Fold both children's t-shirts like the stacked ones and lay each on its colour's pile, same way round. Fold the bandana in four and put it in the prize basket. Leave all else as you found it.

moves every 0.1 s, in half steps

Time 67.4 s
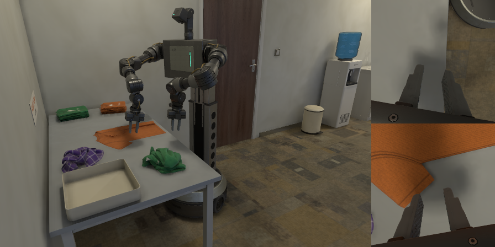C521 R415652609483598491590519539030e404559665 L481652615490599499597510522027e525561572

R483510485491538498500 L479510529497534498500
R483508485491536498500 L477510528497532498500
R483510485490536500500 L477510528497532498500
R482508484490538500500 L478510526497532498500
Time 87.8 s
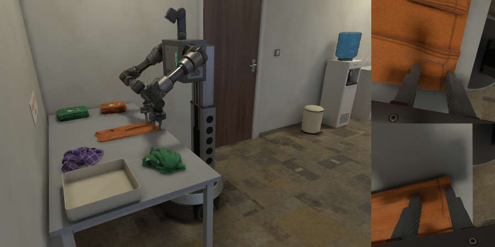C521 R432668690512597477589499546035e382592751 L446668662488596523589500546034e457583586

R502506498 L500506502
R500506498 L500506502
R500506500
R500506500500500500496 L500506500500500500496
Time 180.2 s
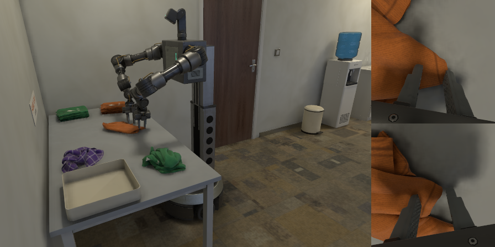C521 R397667685506596474573514567036e369562747 L419667667488597523592502539030e444577596

hold
hold
hold
hold
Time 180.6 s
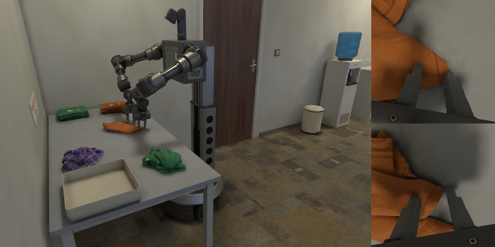C521 R397667685506596474573514567036e369562747 L419667667488597523592502539030e445578596

hold
R500502498 L500502500
R500504498 L500504502
R502506498 L500506502
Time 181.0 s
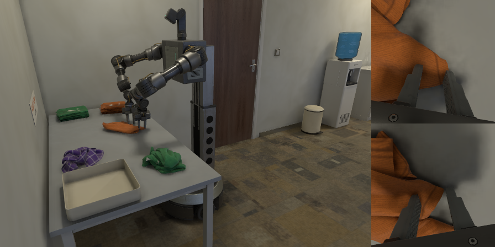C521 R397667684506596474573514567036e370562747 L419667667488597523592502539030e445578597

R500506498 L500506502
R500506498 L500506502
R500504498 L500506502
R500506498
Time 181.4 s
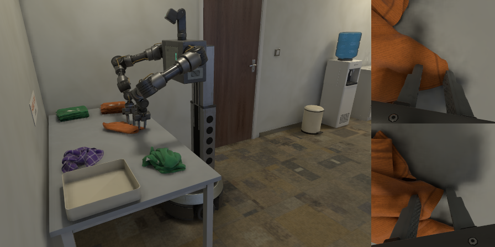C521 R397668684506596474573514567036e370563747 L418668667488597523592503539030e445578597

R500506498500500500495 L500506500500500498497
R498506498 L498506500500500498497
R495504495500500502493 L498506498500500500492
R494504492 L497506497
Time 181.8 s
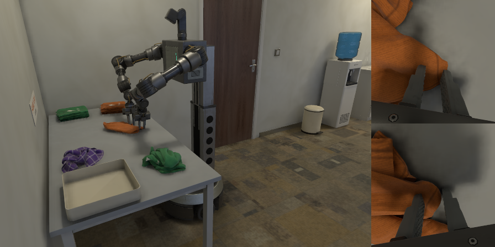C521 R397668684506596474573513567027e370563746 L418668668488597523592503539023e445578597

R494504492498500500495 L497506495500500500497
R492504492
R493502494498500500494 L497506497500500498496
R494504492 L495506497
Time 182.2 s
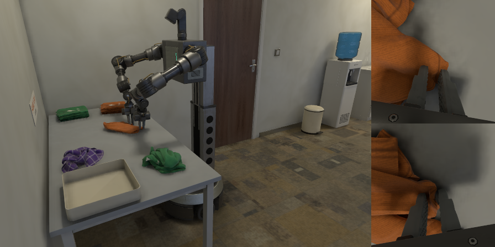C521 R396668684506596474573513567017e370563746 L418668667488597523592503539016e445578597

R495504495500500502495 L495506495500500498496
R495504493
R495502495500500500494 L497506495500498500494
R493504494500500500494 L497506495500498500494
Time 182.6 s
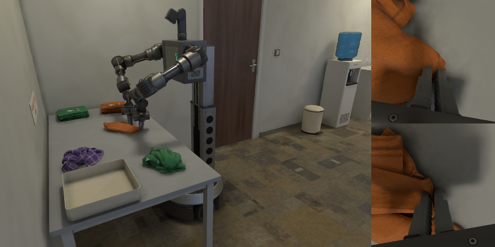C521 R395668683506596474573514567004e370563746 L417668667488597523592502540004e445578597

R495504495
R497504497 L498506498
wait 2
R498506500
hold
L498508498
hold
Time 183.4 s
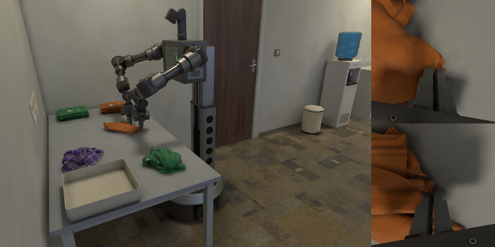C521 R395669682506596474573514567004e370563745 L417668667487596523592502540003e445578597

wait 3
R497478503501508496500 L493480484
R496450507504516493500 L488452473500498498500
R495428511505520489500 L481430465500496498500
R499426514505518489500 L485426466500494498500
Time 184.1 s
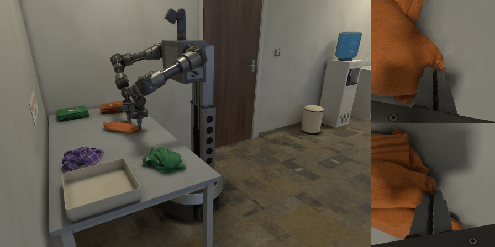C521 R394661683508596475579510561004e369558748 L415661663488597523591502541003e445573593

R497424512505518489500e490444518 L487424466
R497426512504518491500e493444515 L487426468500496498500
R496426509504520491500e495444513 L485428468500496498500
R495426511504518491500e496446518 L483426465500496498500
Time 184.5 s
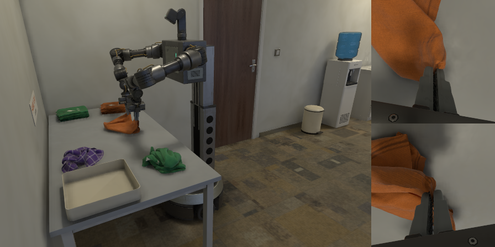C521 R393648685510597476585504552004e367547752 L412648657488597523590501544003e445562587

R493428505504512493500e496444516 L488428471
R490426498 L494424474502498500500
R487424493498500498500 L497424477
R488424491497500497500 L498424475502500500500
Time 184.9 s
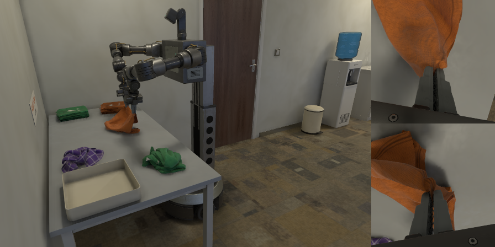C521 R391631686513596476589499546004e367536755 L410631651488596524589500545003e446551582

R487424493 L496424474502500500500e513442478
R487424493498500500500 L495424476504500501500
R487426493498500500500 L495426476
R488424491497500497500 L498424475503500503500
